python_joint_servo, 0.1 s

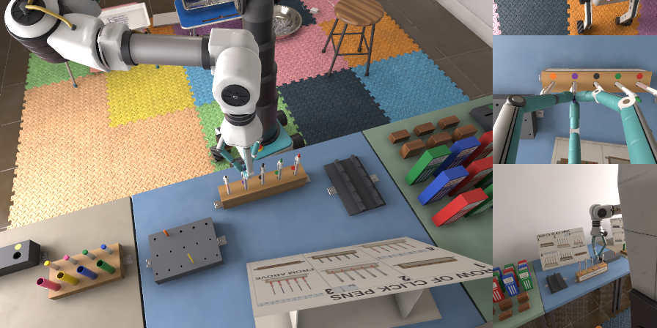R joints 56 61 -74 124 70 -87 9, 455 -265 910, -2 0 -100, 62 79 -1, 4, tips 0 -9 200, 6 4 200, -8 4 200. Torso joints 447. Camera 827 -406 1556, -50 20 -84, 43 90 -4
arm.servo_j([0.984, 1.070, -1.297, 2.165, 1.214, -1.526, 0.162])
arm.gripper.move(0.004)
arm.move_thumb(0.000, -0.009, 0.200)
arm.move_index(0.006, 0.004, 0.200)
arm.move_middle(-0.008, 0.004, 0.200)
torso.move(0.447)

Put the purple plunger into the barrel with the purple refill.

arm.servo_j([0.983, 1.070, -1.298, 2.165, 1.212, -1.525, 0.161])
arm.gripper.move(0.008)
arm.move_thumb(0.000, -0.011, 0.200)
arm.move_index(0.008, 0.004, 0.200)
arm.move_middle(-0.010, 0.005, 0.200)
